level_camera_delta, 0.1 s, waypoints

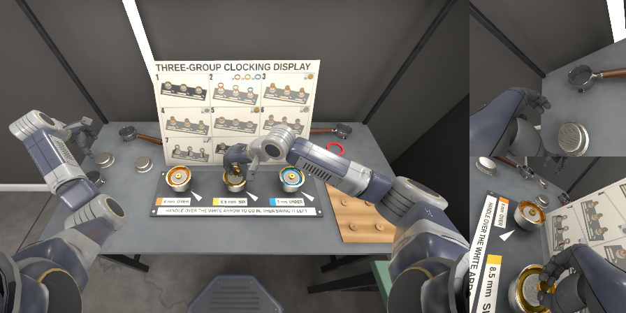R 2 575 364, 0 100 0, -87 0 50, 10, tips 14 32 124, 24 58 125, 6 57 125, -10 43 56, -22 42 51. L -534 568 475, 0 100 0, 34 0 -94, 75, tips 15 -2 124, 24 -92 125, 6 -92 125, -10 -40 66, -21 -40 59. Base. Head 0 53. Camera 659, 0 80 60, 100 0 0

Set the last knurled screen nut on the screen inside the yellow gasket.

R500507501501500501490t501516495i498491497m500493496r500500500l501499501 L501500500500499500499t500500500i500500500m500500500l500500500 B500501500 E499500
